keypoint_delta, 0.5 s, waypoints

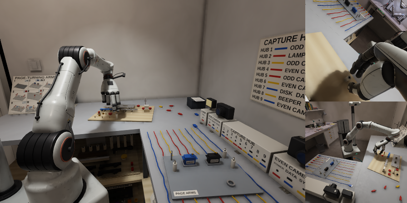R -248 304 920, 0 100 0, 36 0 -93, 23, tips 21 44 176, 34 88 178, 9 89 178, -14 57 94, -30 56 85. Base. Camera 380, 0 27 96, 100 0 0

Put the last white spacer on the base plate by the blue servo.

R507534496498499505501499496t500500500m500500501r500499499l500500499 B500500500
